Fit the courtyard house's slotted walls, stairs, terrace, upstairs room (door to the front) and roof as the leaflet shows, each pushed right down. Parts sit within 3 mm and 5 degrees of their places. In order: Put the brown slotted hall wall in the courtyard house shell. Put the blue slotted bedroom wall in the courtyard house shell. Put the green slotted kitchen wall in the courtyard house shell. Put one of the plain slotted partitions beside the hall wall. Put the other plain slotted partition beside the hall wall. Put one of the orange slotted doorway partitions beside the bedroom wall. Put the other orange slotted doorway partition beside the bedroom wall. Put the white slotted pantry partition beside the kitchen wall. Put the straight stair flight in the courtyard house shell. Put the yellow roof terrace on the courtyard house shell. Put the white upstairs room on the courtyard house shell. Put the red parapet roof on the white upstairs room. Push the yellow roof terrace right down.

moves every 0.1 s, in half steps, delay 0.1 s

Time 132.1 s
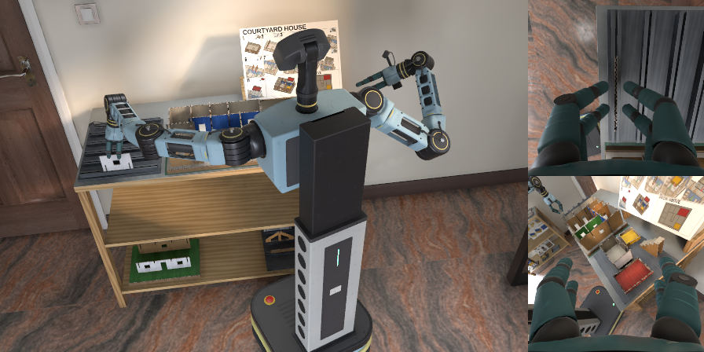C540 R581759679419554523545532583112t519434631i519566631m481566631r481434631e626773603 L341800641476597497488500599017t519517631i519484631m481484631r481517631e398742580

L501522498t500496500i500505500m500505500r500495500
L501510498t500496500i500505500m500505500r500495500
Lt500496500i500505500m500505500r500495500
Lt500495500i500505500m500505500r500495500
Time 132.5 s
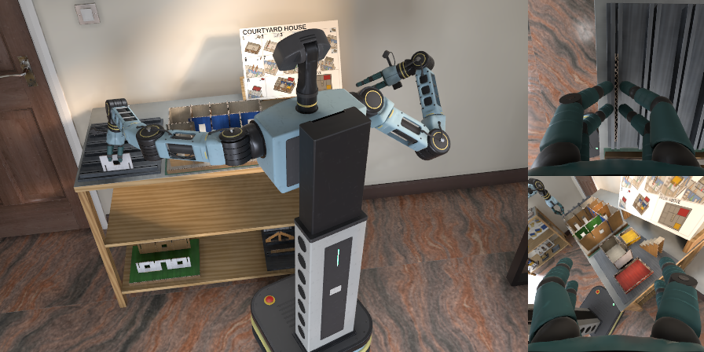C540 R581759679419554523545532583112t519434631i519566631m481566631r481434631e626773603 L341804641476597497488500599005t519511631i519490631m481490631r481510631e398744580

Lt500495500i500505500m500505500r500495500
Lt500497500i500501500m500501500r500500499
Lt500491495i500516492m500516492r500485492
Lt500482489i500530480m500530480r500471481
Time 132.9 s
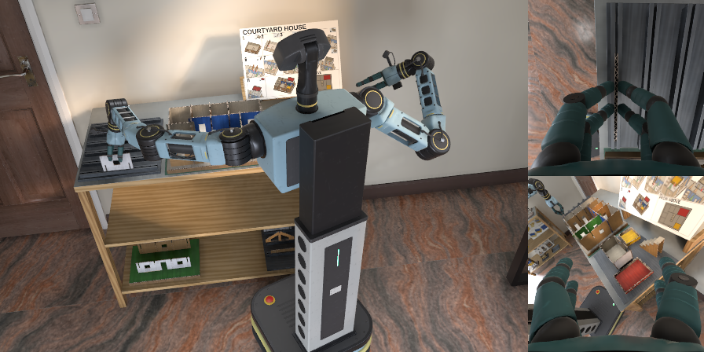C540 R581759679419554523545532583112t519434631i519566631m481566631r481434631e626773603 L341804641476597497488500599001t519508631i519491632m481491632r481509631e398744580

L501498498t500475483i500538469m500538469r500462471
L501488498i500537471m500537471r500463472
L501478498t500477485
L501466498
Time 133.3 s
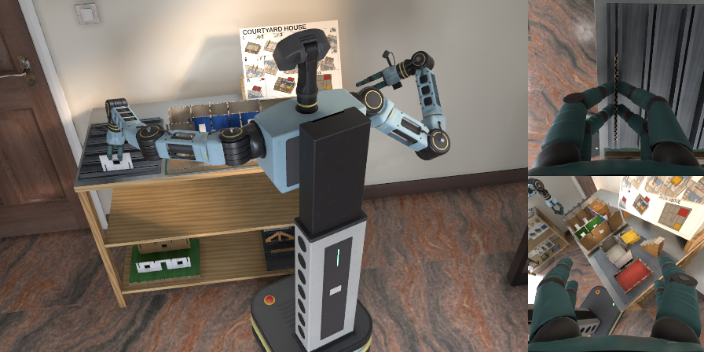C540 R581759679419554523545532583112t519434631i519566631m481566631r481434631e626773603 L341803641476597497488500599000t519507630i519493630m481494631r481507630e398743580

L501454498
L501430498
L503408499
L503384499
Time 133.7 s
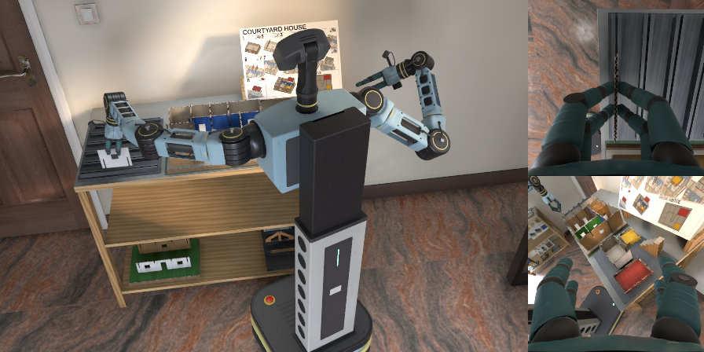C540 R581759679419554523545532583112t519434631i519566631m481566631r481434631e626773603 L340795641476597497488500599000t519507630i519494630m481494631r481507630e397741579

L507372499
L527374504
L554390513
L587428522497500501500
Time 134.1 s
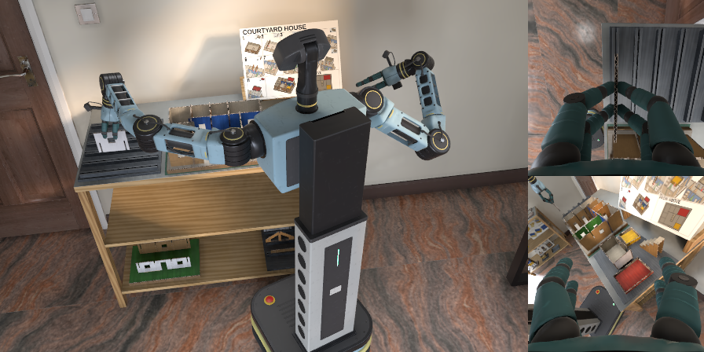C540 R581759679419554523545532583112t519434631i519566631m481566631r481434631e626773603 L344773642476597498488499599000t519507629i519494630m481494631r481507630e397733579

L613464528e497490483
L631490532e497496483
L638502531
L642508532
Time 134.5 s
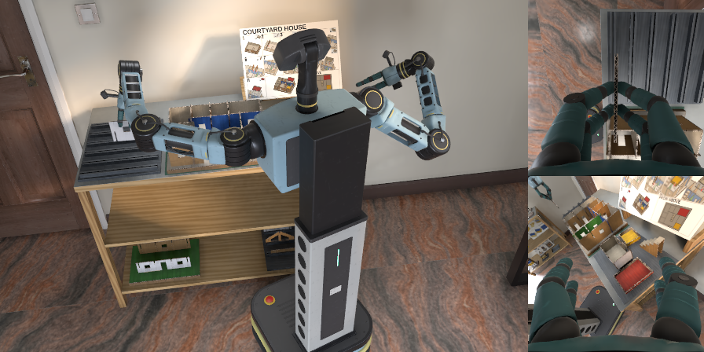C540 R581759679419554523545532583112t519434631i519566631m481566631r481434631e626773604 L360769646475597497488500599000t519507629i519494630m481494631r481507630e397732577

L642510532
L644510533
L643508535
L643508535
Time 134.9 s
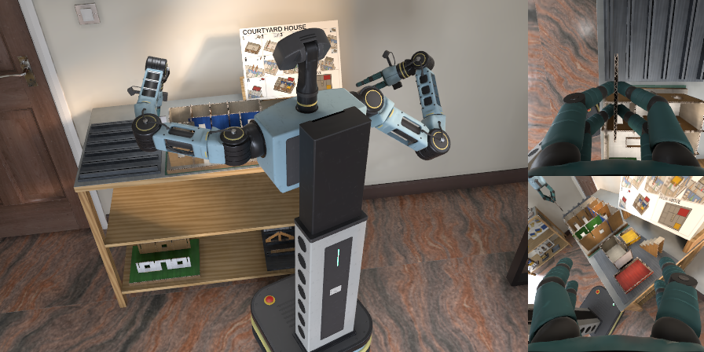C540 R581759679419554523545532583112t519434631i519566631m481566631r481434631e626773603 L385770652475597497488500599000t519507629i519494630m481494631r481507630e397732579

L643508535e518492551
L644510533e522484560
L642508533496500498500e528472562
L644508533e536458568
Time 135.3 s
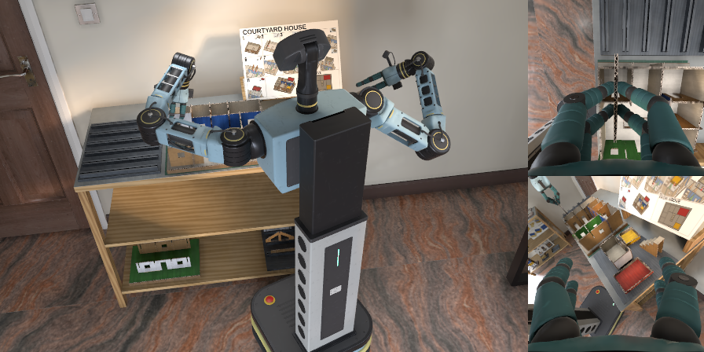C540 R581759679419554523545532583112t519434631i519566631m481566631r481434631e626773604 L405771658475597497488500599000t519507629i519494630m481494631r481507630e399732585

L642508533e541460571
L642508533e546470571
L642508533e553476574
L642508533e563472577
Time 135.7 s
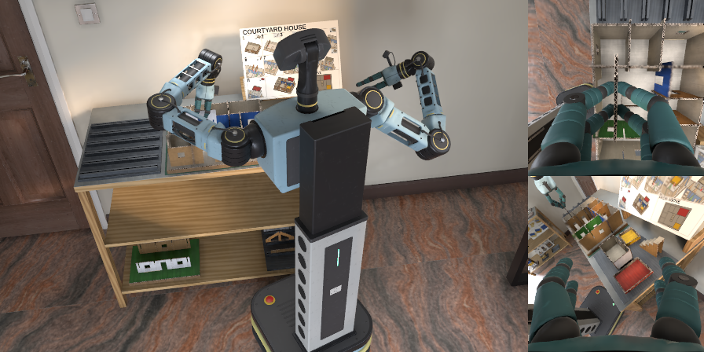C540 R581759679419554523545532583112t519434631i519566631m481566631r481434631e626773603 L427772663475597495488502599000t519507629i519493630m481494631r481507630e405726596

L639508533e571478578
L639508533t500478487r500464473
L637508533
L636508532
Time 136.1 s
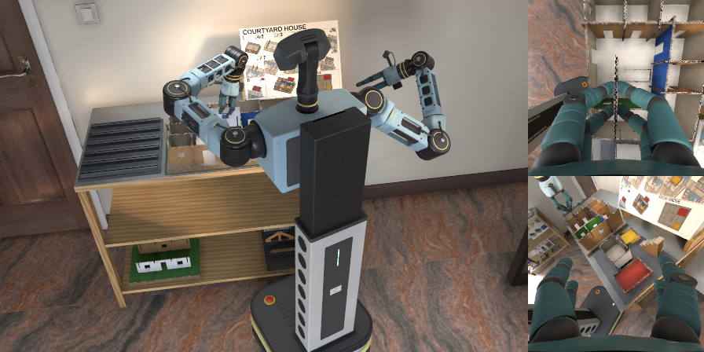C540 R581759679419554523545532583112t519434631i519566631m481566631r481434631e626773603 L452774670475597495488502599000t519507630i519494630m481494631r481507630e420722612

L626506529
L601504522501500498500
L573504515
L541502506
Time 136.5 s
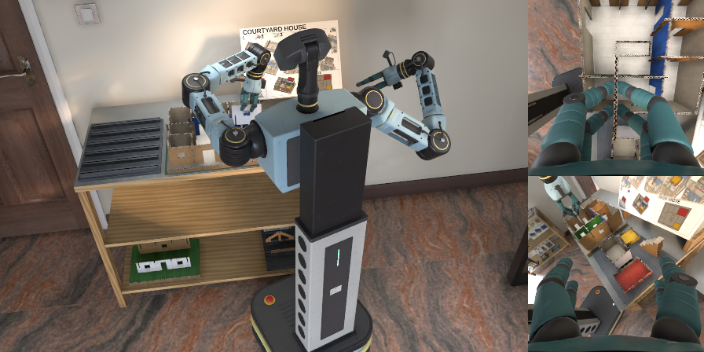C540 R581759679419554523545532583112t519434631i519566631m481566631r481434631e626773603 L469775674475597495488503599000t519507630i519494630m481494631r481507630e430722619

hold
hold
hold
hold
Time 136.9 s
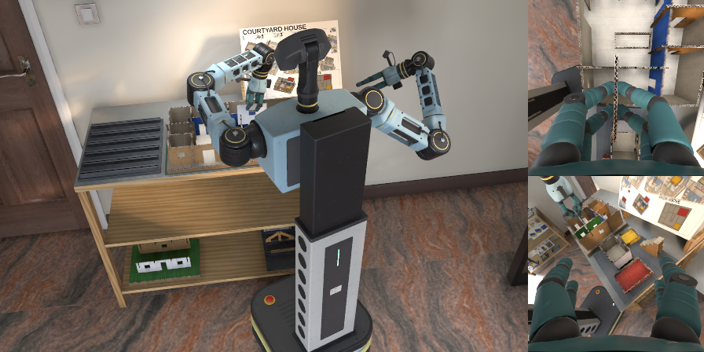C540 R581759679419554523545532583112t519434631i519566631m481566631r481434631e626773603 L472775675476597495488502599000t519507630i519494630m481494631r481507630e434723621

hold
hold
hold
L497500496
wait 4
L498500495497498496500
L499504493495498496500
L499508493
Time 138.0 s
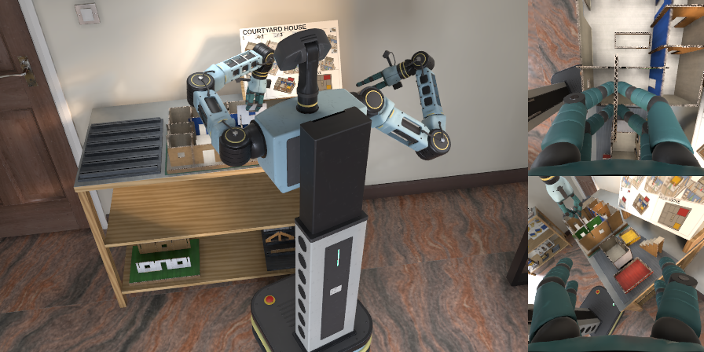C540 R581759679419554523545532583112t519434631i519566631m481566631r481434631e626773603 L472775675476597495488503599000t519507630i519494630m481494631r481507630e433723621

L498512495
L500514496i500537470m500537470
L499514497
L499514497
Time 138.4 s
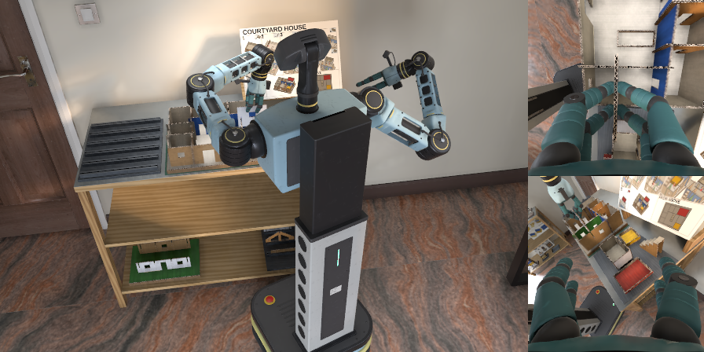C540 R581759679419554523545532583112t519434631i519566631m481566631r481434631e626773603 L472777674477597493487505599000t519507630i519494630m481494631r481507630e433724621

L499514497
L499514497
L499514497
L499514497
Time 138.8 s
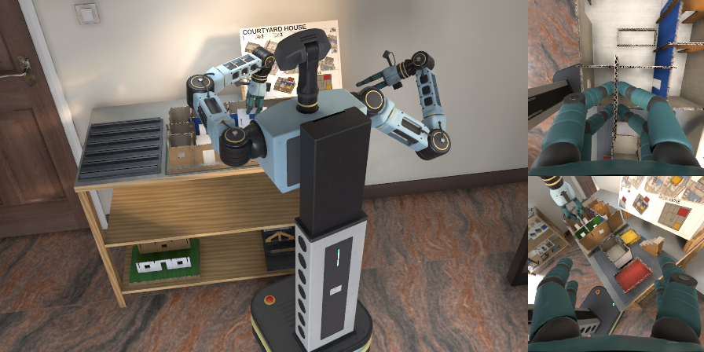C540 R581759679419554523545532583112t519434631i519566631m481566631r481434631e626773603 L472780674477597493487504599000t519507630i519494630m481494631r481507630e433725622

L499514497
L500514496
L500514496
L499514497
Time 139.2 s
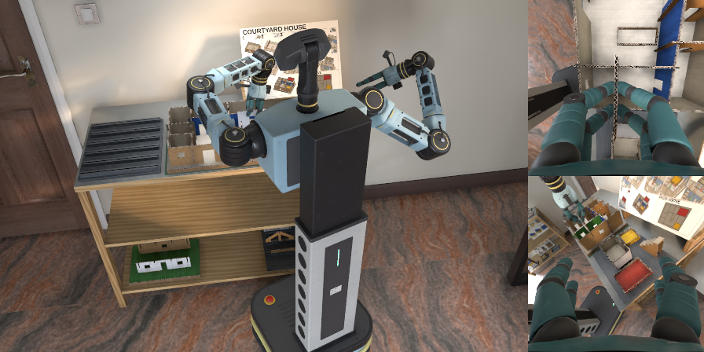C540 R581759679419554523545532583112t519434631i519566631m481566631r481434631e626773603 L472782674477597493487505599000t519507630i519494630m481494631r481507630e433726622

L499514497
L499514497
L499514497
L499514497
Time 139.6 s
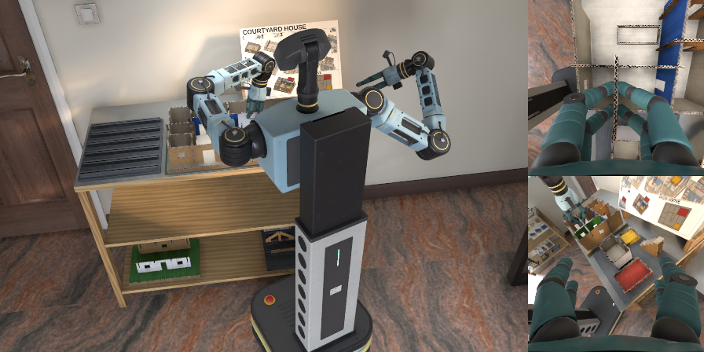C540 R581759679419554523545532583112t519434631i519566631m481566631r481434631e626773603 L473784674478597493487505599000t519507630i519494630m481494631r481507630e433727622

L499514497
L499516497
L499516497
L499514497
